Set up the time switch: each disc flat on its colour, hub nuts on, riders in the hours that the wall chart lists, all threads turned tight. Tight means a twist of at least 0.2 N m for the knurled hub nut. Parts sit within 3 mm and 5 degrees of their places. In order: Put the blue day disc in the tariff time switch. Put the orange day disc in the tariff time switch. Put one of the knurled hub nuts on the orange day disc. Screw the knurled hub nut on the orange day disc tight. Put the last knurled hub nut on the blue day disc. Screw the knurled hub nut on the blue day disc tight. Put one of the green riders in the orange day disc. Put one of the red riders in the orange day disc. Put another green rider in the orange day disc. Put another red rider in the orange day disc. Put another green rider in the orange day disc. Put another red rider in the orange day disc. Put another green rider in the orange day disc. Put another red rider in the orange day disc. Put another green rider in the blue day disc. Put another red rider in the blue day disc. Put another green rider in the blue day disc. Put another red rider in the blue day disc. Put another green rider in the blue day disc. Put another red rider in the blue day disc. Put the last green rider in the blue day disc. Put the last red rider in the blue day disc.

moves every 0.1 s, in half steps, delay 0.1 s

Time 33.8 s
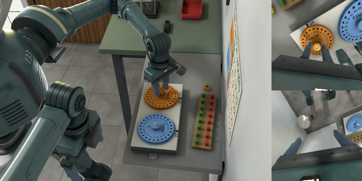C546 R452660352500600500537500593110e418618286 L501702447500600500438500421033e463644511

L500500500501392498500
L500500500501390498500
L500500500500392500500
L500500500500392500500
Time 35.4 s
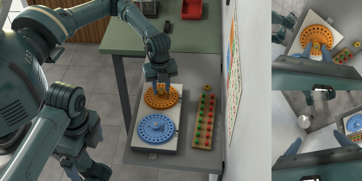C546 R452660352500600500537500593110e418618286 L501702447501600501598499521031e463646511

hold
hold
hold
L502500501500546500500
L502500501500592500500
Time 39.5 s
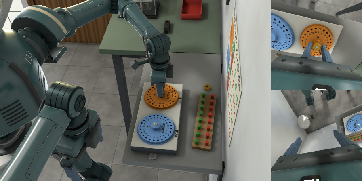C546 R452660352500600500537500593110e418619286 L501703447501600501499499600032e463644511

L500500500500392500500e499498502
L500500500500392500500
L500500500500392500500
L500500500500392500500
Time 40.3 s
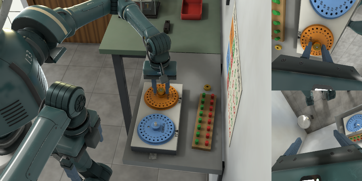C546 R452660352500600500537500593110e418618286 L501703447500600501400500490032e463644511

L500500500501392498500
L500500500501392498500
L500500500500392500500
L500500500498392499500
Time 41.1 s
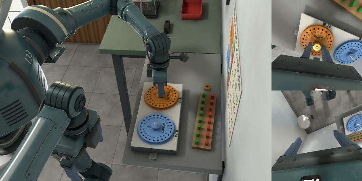C546 R452660352500600500537500593110e418618286 L501703447501600500507500400032e462645511

L500500500500392500500
L500498500500392500500
L500500500500392500500
L500500500500392500500
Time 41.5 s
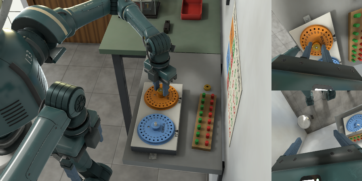C546 R452660352500600500537500593110e418619286 L501703447501600501577500437032e463645511

L500500500500392500500
L500500500500398500500
L500500500500438500500
L500500500500478500500
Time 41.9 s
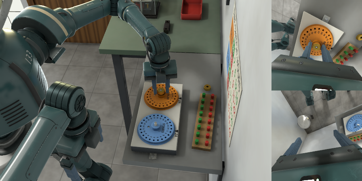C546 R452660352500600500537500593110e418619286 L501703447501600501599499512032e463646511

hold
L500500500500500500480
hold
hold
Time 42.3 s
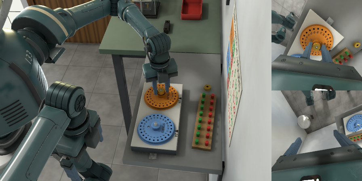C546 R452660352500600500537500593110e418619286 L501703447500600501598500521026e463646511

hold
hold
hold
L502500501500546500500
L502500501500592500500
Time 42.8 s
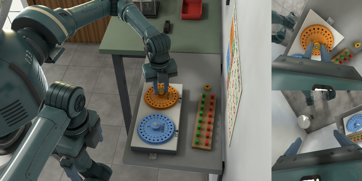C546 R452660352500600500537500593110e418619286 L501703447500600501599500517026e463646511

L502500501500608500500
L502500501500610500500
L502500501500610500500e503492499
L502500501500610500500
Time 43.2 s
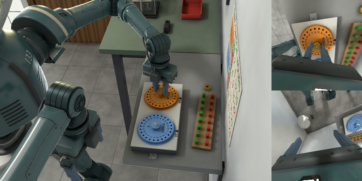C546 R452660352500600500537500593110e418619286 L501703447501600501574500433026e463645511

L502500501500610500500
L502500501500610500500
L502500501500610500500
L502500501500610500500
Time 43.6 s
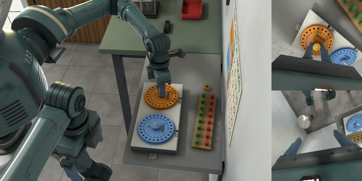C546 R452660352500600500537500593110e418619286 L501703447501600500501500400026e463645511

L502500501500610500500
L502500501500610500500
L502500501500610500500
L502500501500610500500e503492499
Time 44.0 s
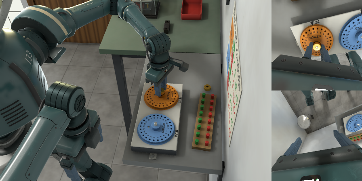C546 R452660352500600500537500593110e418619286 L501703447500600500427501431026e463645511

L502500501500610500500
L502500501500610500500
L502500501500610500500
L502500501500610500500
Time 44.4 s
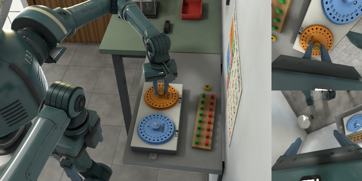C546 R452660352500600500537500593110e418619286 L501703447500600500400500496026e463644511

L502500501500610500500
L502500501500610500500
L502500501500610500500
L502500501500610500500
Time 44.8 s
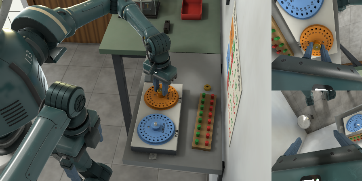C546 R452660352500600500537500593110e418619286 L501703447500600500429500571026e463644511

L502500501500610500500e503492499
L502500501500610500500
L502500501500608500500
L502500501500608500500
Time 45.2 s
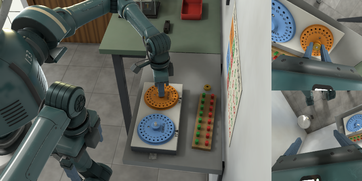C546 R452660352500600500537500593110e418619286 L501703447500600500514500599026e463643511

L502500501501610498500
L502500501501602498510
L502500501500564500507
L500502500500522500500
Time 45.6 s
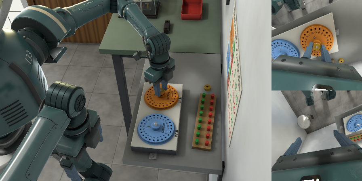C546 R452660352500600500537500593110e418619286 L501703447501600500573500568033e463643511

hold
L498500499500492500500
L500500500500454500500
L500500500500414500500
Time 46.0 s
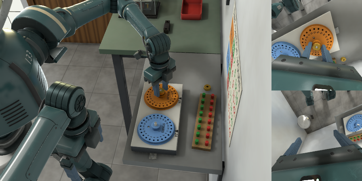C546 R452660352500600500537500593110e418619286 L501703447501600500564499577033e463643511

L500500500500396500500
L500500500500392500500e503494497
L500500500500390500500
L500500500500390500500
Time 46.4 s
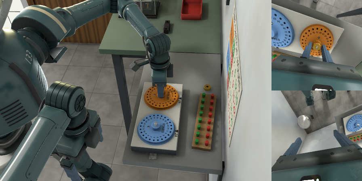C546 R452660352500600500537500593110e418618286 L501703447501600500499500600033e463643511

L500500500500392500500
L500500500500392500500
L500500500500392500500
L500500500498392499500
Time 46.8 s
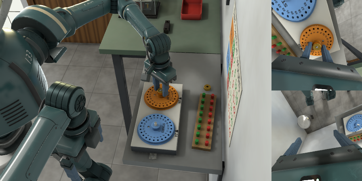C546 R452660352500600500537500593110e418618286 L501703447500600501426500567033e463643511

L500500500498392499500
L500500500500392500500
L500500500500392500500
L500500500500392500500
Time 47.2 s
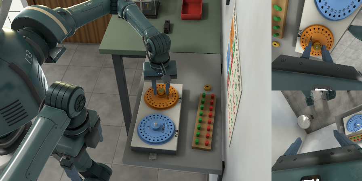C546 R452660352500600500537500593110e418618286 L501703447501600500400501492033e463644511

L500500500500390500500e503494499
L500500500500390500500
L500500500500392500500
L500500500500392500500
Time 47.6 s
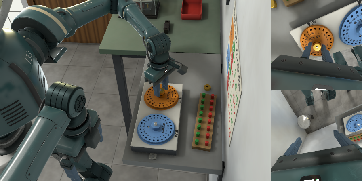C546 R452660352500600500537500593110e418619286 L501703447500600500447501415033e463644511

L500500500500392500500
L500500500500392500500
L500500500500392500500
L500500500500392500500
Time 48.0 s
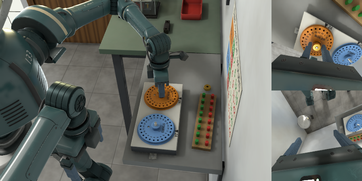C546 R452660352500600500537500593110e418618286 L501703447501600500516500401033e463645511

L500500500500392500500
L500500500500392500500
L500500500500392500500
L500500500500392500500
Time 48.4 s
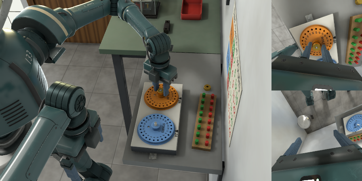C546 R452660352500600500537500593110e418618286 L501703447501600500583500444033e462646511

L500500500500390500500e499496502
L500500500500398500500
L500500500500438500500
L500500500500478500500
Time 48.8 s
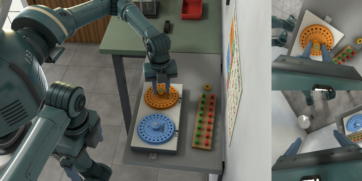C546 R452660352500600500537500593110e418618286 L501703447501600500598499519033e462646511

L500500500
L500500500500500500480
hold
hold
